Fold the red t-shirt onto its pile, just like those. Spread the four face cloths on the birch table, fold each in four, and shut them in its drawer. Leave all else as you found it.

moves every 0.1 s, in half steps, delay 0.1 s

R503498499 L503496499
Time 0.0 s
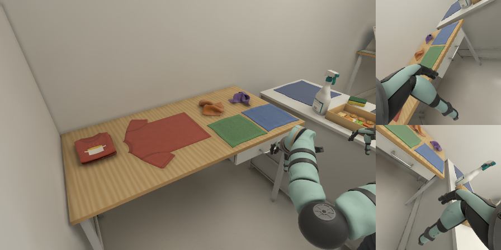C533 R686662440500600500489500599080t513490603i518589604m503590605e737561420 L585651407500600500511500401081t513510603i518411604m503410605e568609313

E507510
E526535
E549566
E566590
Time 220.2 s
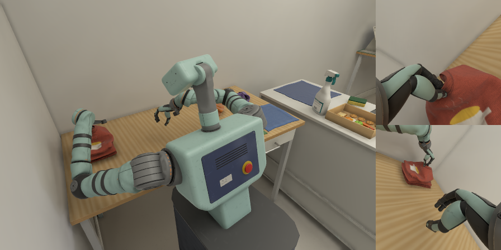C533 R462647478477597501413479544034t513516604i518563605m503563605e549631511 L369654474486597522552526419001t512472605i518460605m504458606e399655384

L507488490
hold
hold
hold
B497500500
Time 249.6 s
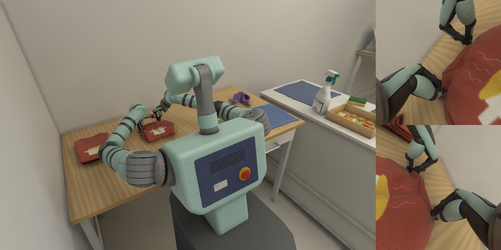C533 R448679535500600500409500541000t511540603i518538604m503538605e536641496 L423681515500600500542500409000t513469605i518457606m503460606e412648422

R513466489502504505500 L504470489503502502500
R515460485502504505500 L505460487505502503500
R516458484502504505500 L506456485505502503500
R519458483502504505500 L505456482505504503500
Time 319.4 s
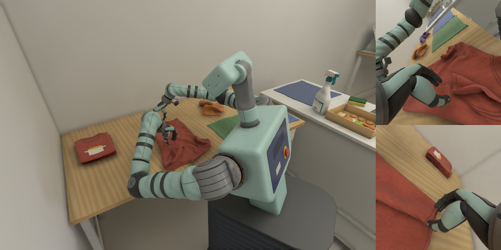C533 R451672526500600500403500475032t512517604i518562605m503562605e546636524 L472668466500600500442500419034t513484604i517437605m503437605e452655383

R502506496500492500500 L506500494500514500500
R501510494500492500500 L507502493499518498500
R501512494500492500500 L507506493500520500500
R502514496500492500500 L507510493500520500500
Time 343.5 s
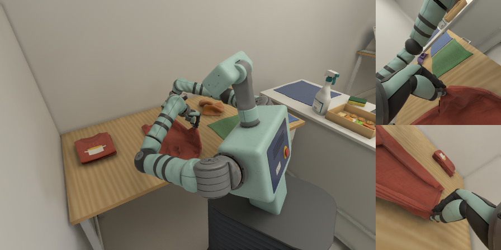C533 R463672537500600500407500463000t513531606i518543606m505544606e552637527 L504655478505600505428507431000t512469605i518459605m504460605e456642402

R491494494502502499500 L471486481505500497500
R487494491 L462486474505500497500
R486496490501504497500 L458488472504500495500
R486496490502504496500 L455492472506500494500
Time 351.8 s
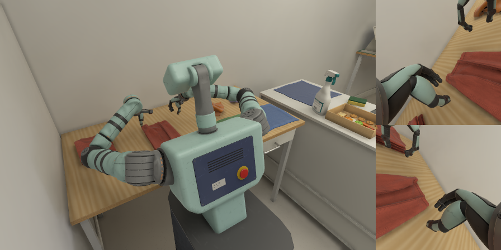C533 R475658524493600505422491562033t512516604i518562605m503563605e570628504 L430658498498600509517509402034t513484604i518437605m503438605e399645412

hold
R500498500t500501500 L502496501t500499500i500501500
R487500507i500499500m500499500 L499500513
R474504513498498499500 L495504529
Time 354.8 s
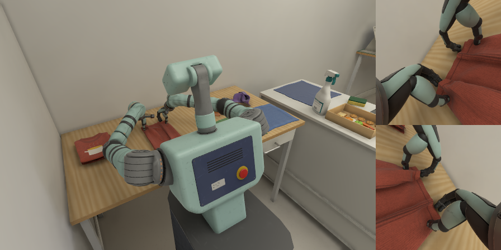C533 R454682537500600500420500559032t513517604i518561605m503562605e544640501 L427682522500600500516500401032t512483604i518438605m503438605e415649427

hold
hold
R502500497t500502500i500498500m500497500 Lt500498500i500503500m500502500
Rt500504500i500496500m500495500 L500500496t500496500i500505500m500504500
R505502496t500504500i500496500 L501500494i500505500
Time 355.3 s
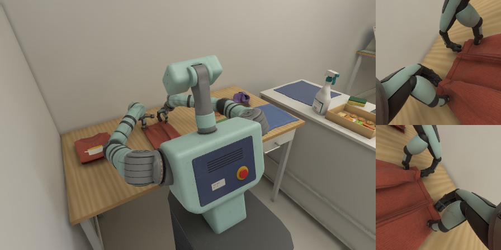C533 R454682536500600500420500559030t512518604i517560605m503561605e544640501 L427682522500600500516500401031t512482604i518439605m503439605e415649427

R505500496t500504500i500496500m500495500 L501500494t500496500i500505500m500504500
R505500496t501504500i500496500m500495500 L501500494t500496500i500505500m500504500
R505502496i500496500m500495500 L501500494i500505500m500504500
R505502496t501503500i500496500m500495500 L501500494t500497500i500506500m500504500
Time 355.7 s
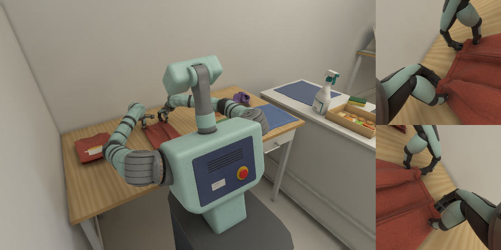C533 R455682536500600500420500559020t512522604i517556605m503555605e545640501 L427682521500600500516500401021t512478604i518445606m503444605e415649426

R505500496t500503500i500495500m500495500 L501502494t500496500i500506500m500504500
R505500496t500503500i500495500m500495500 L501502494i500506499m500504500
R505502496i500495500m500495500 L502500492t500497500i500506499m500504500
R505502496t500503501i500495500m500495500 L501502494t500496500i500506500m500504500
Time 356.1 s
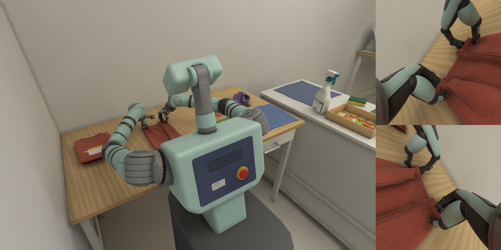C533 R456682535500600500420500559011t513526604i517551605m503549605e546640501 L427682520500600500516500401012t512475604i518452605m503448605e414650426

Ri500494500m500495500 L500502496m500504500
R502502497t500503501i500494500m500494500 Lt501497500i500506499m500505500
Rt500505500i500493499m500494499 L501502498t501496500i500507498m500505500
Rt500506499i500493498m500493499 Lt501496500i500506498m500505500
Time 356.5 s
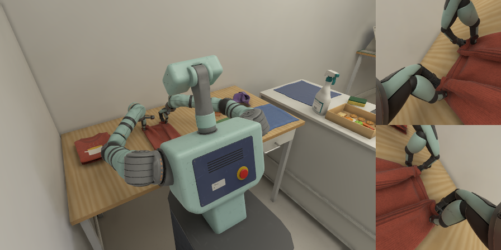C533 R456682535500600500420499559004t512528605i518546606m503545606e547640501 L427682519500600500516500401005t512472604i518456606m503453605e414650425

Rt500507499i500493498 Lt500495500m500505500
Rt500504499i500498500m500497499 Lt501500500m500506500
Rt502517494i499490496m501493496 Lm500506500
Rt504530487i498481491m501489493 Lt501491497m500503498
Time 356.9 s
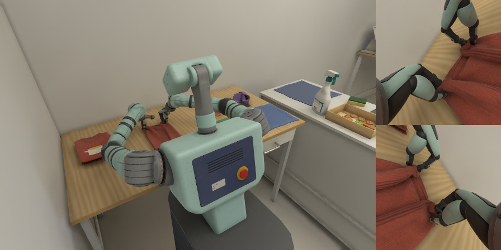C533 R456682535500600500420499559002t512529605i518543606m503543607e547640501 L427682520500600500516500401002t512472605i518458605m503457606e414650425

R501502498t505537479i497476486m502486491 L501502498t503477492i498512495m501506496
R503490495t505537480i497477487 L503490495502498501500t504466484i497520490m501509493
R504478493501502503500 L503476490503496499500t505465482i497522488m501511493
R506462490504504505500 L505462487505496498500t505465481i496522487
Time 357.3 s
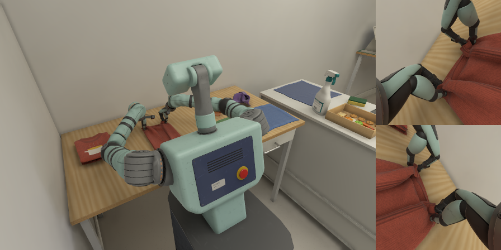C533 R456681534500600500420499560000t512530605i518542605m503543606e547640501 L427681519500600501517501401000t512470605i518459605m505458606e414650425

R510452483506504506500 L510454483508496502500i497522487m499512493
R512450479505504507500 L513450477508496502500i497523487
R511452476505502507500 L511450476509498500500
R514454476505502507500 L512452475511498501500t505466481
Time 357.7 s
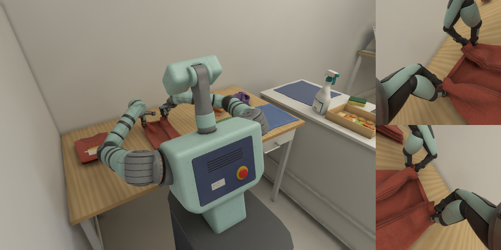C533 R458672531495600504422493562000t512530605i518542606m502542606e552637503 L429671516499600507520507402000t512469604i518458605m503461604e410649423

R516454472507504508500 L514456471512496502500t505466481m502510494
R519456467508504509500 L517458466512496502500
R520460465508502511500 L519460462512498502500
R520464465508502511500 L521462463512498502500
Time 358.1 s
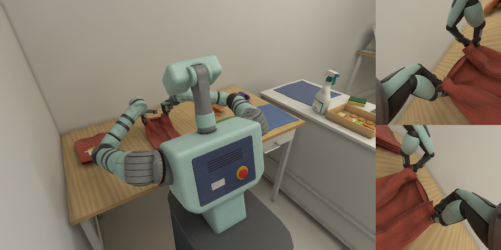C533 R461662525488599511424484563000t512531605i518542606m502542606e558634504 L432662510497599516522517404000t513468604i518458606m503461604e406649419

R518468464508502509500i497476487 L520468465512498502500
R519474467507502508500 L518474469510498503500
R516480472505500507500 L514480471508498502500
R510488483504500505500t505536480m502485492 L508488482506500501500
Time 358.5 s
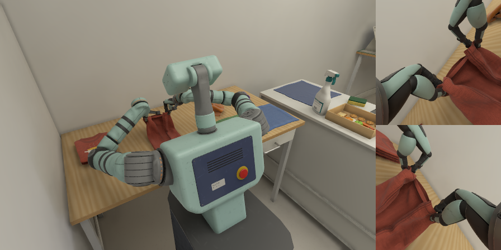C533 R465656518480597517427474563000t512530605i518542606m502542606e564633504 L436656503494597525523526406000t513468604i518458606m503461604e404650415

L503494495
hold
Rm501485491 L501498498
Rt505537480
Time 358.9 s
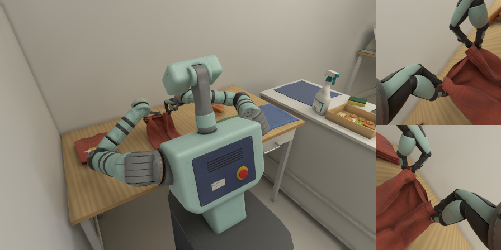C533 R466655517479596518427472563000t513530605i518542605m504542607e565633504 L437655502494596527523528407000t513468604i518458606m503461604e403650414

hold
B498500500
B489500500
B475501501
B462501501
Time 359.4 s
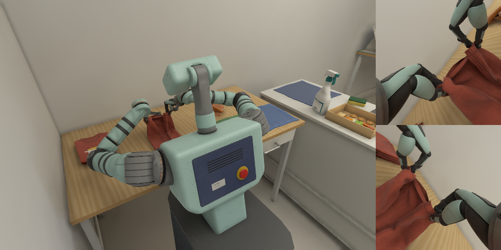C533 R466656516479596517427473563000t513530605i518542606m504542607e566633502 L437656501494596526523527406000t513468604i518458606m503461604e404650412

B452501501
B445501501
B442502501
B443502502
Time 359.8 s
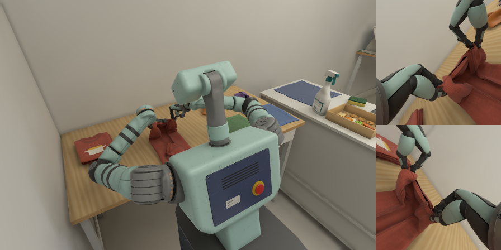C533 R476655497479596518427472562000t513530605i518542606m504542607e575633485 L447655481494596527523528407000t513468604i518458606m503461604e413650394

R497500501 B448501502
B457501501
B469501500
B482501500
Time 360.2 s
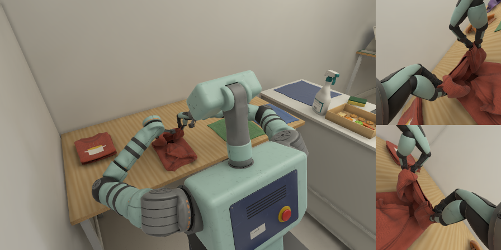C533 R486654476479596518427472562000t513530605i518542606m504542607e585633464 L457654460494596527523528407000t513468604i518458606m503461604e424650373

hold
hold
hold
hold
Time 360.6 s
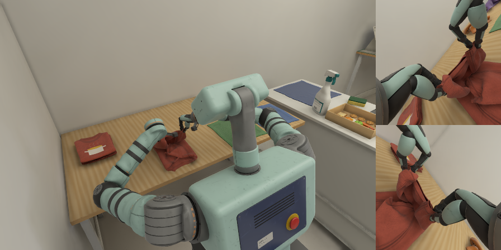C533 R488656473479596517427473562000t513530605i518542606m504542607e587634460 L459656457494596527523527407000t513468604i518458606m503461604e426650369

hold
hold
hold
hold
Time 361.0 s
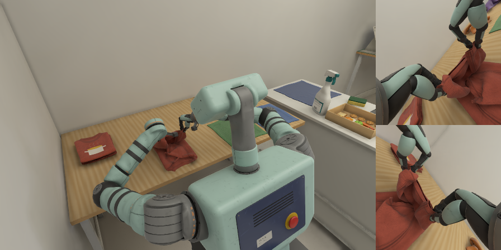C533 R488655472479596518427472562000t513530605i518542606m504542607e587633460 L459655456494596527523528407000t513468604i518458606m503461604e426650369

hold
hold
R508504491504498505500 L506502490506502501500
R513512482507498508500 L511512481510504503500
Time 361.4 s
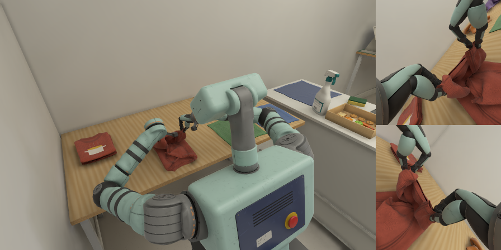C533 R488655472479596518427473562000t513530605i518542606m504542607e587633460 L459655457494596527523528407000t513468604i518458606m503461604e426650369

R516520477508498509500 L514520476511504504500t505466481
R517524475508498509500 L515524474512504502500
R518528473507498508500 L516528472511504502500
R519530471507498508500 L517530471510502503500
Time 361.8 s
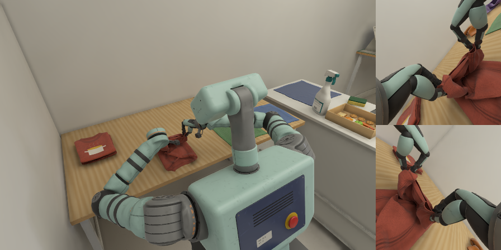C533 R491660468472593523428464559000t513530605i518542606m504542607e593639459 L462660453493593535520536409000t513468604i518458606m503461604e425656363

R517532471505498507500i497476486 L517532471508502502500
R516532472504498505500 L516532472506502501500
R513530473503500502500 L513530473504500500500
R511528476501500503500 L511528476504500500500
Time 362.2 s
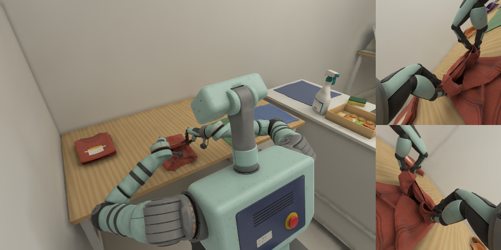C533 R494667463467591526429458556000t513531605i518542606m503542607e598647456 L465667447492591541518542411000t513468604i518458606m503461604e426663356

R509524480501500503500 L509524480
R508518482 L507518483
R504510489 L504510489
hold
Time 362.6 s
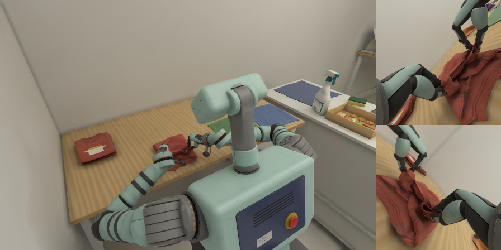C533 R496673458465590527430456556000t513531605i518543606m503542607e600652454 L467673442491590543517544412000t513468604i518458606m503461604e427668351

hold
hold
R501496498
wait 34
R502500497497500494500 L505500496494498499500
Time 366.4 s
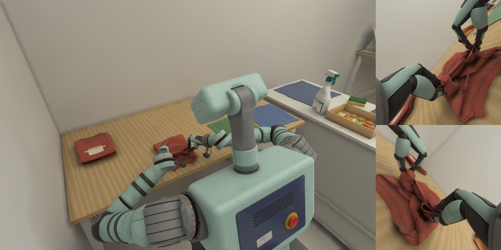C533 R496674458466590527430456556000t513531605i518543606m503542607e600653453 L467674442491590543517544412000t513468604i518458606m503461604e427668350

R501504494493500489500 L506502494488498498500
R502504492489500487500e485482510 L507504492483500497500
R503506490488500484500e484478512 L508506491480500495500e499486518
R503506490488500484500 L508506491481500496500
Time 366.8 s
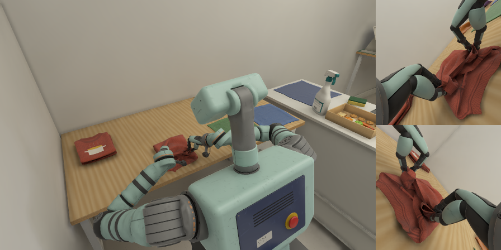C533 R497675457472593522427464558000t513531605i518543606m503542607e598650455 L468675441493593535519536409000t513468604i518458606m503461604e428668353

R502504492489500487500 L507504492485500498500
L504502493489500498500
R501496498499500497500
hold
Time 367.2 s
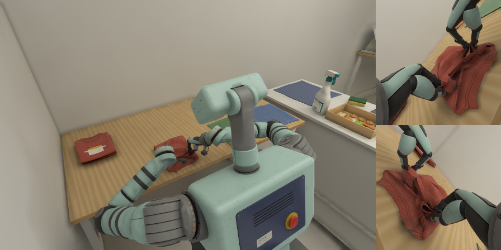C533 R497677456481597516424475560000t513531605i518542606m504542607e595648456 L469677439495597524519524405000t513468604i518458606m503461604e428666356

L501496498
Rt505536480i497476487 Lm501510494
R501496498498500499500t503524488i498487493m500495495 L501496498498500499500t503478490i498513494m500501498
R502496497497500498500t501499498i500510501m500512500 L502496497497500498500t501502499i500492500m500488500
R502498497496500495500t500481500i500523500m500524499 L504496498494500499500t500521500i500477501m500473501
